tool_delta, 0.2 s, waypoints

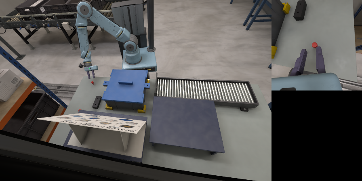R -479 748 719, 9 62 -78, -99 1 -10, 27. Base. Camera 813, -9 80 59, 99 12 0

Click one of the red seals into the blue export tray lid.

R500500502 B500500500
